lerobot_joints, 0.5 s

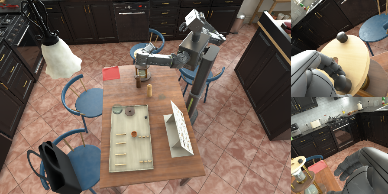R joints -49 43 67 130 120 -67 22, 301 -341 448, 8 86 -50, 100 -9 0, 27, tips 13 20 105, 18 59 106, 3 59 106, -11 60 102, -23 61 92. L joints 113 46 -124 128 55 -50 72, 457 104 346, -1 1 -100, -90 44 2, 29, tips 13 -19 104, 20 -60 105, 5 -61 106, -9 -35 50, -18 -34 45. Torso joints 862. Base. Camera -268 1220 1516, 32 -49 -81, -84 -55 0
{"right_j1.pos": -48.7, "right_j2.pos": 43.0, "right_j3.pos": 67.2, "right_j4.pos": 129.8, "right_j5.pos": 120.0, "right_j6.pos": -67.2, "right_j7.pos": 22.1, "right_grip.pos": 34, "right_thumb_x.pos": 12.6, "right_thumb_y.pos": 19.5, "right_thumb_z.pos": 104.6, "right_index_x.pos": 17.7, "right_index_y.pos": 59.1, "right_index_z.pos": 105.7, "right_middle_x.pos": 3.0, "right_middle_y.pos": 59.3, "right_middle_z.pos": 105.8, "right_ring_x.pos": -10.6, "right_ring_y.pos": 59.8, "right_ring_z.pos": 102.5, "right_little_x.pos": -23.1, "right_little_y.pos": 60.9, "right_little_z.pos": 92.2, "left_j1.pos": 112.5, "left_j2.pos": 45.6, "left_j3.pos": -123.6, "left_j4.pos": 128.2, "left_j5.pos": 54.7, "left_j6.pos": -49.6, "left_j7.pos": 72.2, "left_grip.pos": 36, "left_thumb_x.pos": 12.8, "left_thumb_y.pos": -18.6, "left_thumb_z.pos": 104.4, "left_index_x.pos": 19.8, "left_index_y.pos": -60.4, "left_index_z.pos": 105.1, "left_middle_x.pos": 5.5, "left_middle_y.pos": -60.7, "left_middle_z.pos": 105.6, "left_ring_x.pos": -8.5, "left_ring_y.pos": -35.2, "left_ring_z.pos": 49.7, "left_little_x.pos": -18.3, "left_little_y.pos": -33.8, "left_little_z.pos": 45.2, "t1.pos": 862.5, "forward.pos": 0.0, "left.pos": 0.0, "turn_left.pos": 0.0}

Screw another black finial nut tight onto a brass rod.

{"right_j1.pos": -48.8, "right_j2.pos": 42.8, "right_j3.pos": 67.2, "right_j4.pos": 129.9, "right_j5.pos": 120.0, "right_j6.pos": -67.2, "right_j7.pos": 22.0, "right_grip.pos": 34, "right_thumb_x.pos": 12.5, "right_thumb_y.pos": 19.5, "right_thumb_z.pos": 104.6, "right_index_x.pos": 17.7, "right_index_y.pos": 59.1, "right_index_z.pos": 105.7, "right_middle_x.pos": 3.0, "right_middle_y.pos": 59.3, "right_middle_z.pos": 105.8, "right_ring_x.pos": -10.6, "right_ring_y.pos": 59.0, "right_ring_z.pos": 102.4, "right_little_x.pos": -23.1, "right_little_y.pos": 60.9, "right_little_z.pos": 92.2, "left_j1.pos": 117.6, "left_j2.pos": 20.3, "left_j3.pos": -126.7, "left_j4.pos": 120.8, "left_j5.pos": 73.3, "left_j6.pos": -81.2, "left_j7.pos": 138.5, "left_grip.pos": 37, "left_thumb_x.pos": 12.5, "left_thumb_y.pos": -18.2, "left_thumb_z.pos": 104.4, "left_index_x.pos": 19.7, "left_index_y.pos": -59.8, "left_index_z.pos": 105.1, "left_middle_x.pos": 5.4, "left_middle_y.pos": -61.1, "left_middle_z.pos": 105.5, "left_ring_x.pos": -8.5, "left_ring_y.pos": -35.1, "left_ring_z.pos": 52.9, "left_little_x.pos": -18.4, "left_little_y.pos": -33.8, "left_little_z.pos": 47.9, "t1.pos": 862.9, "forward.pos": -0.1, "left.pos": 0.1, "turn_left.pos": 0.0}
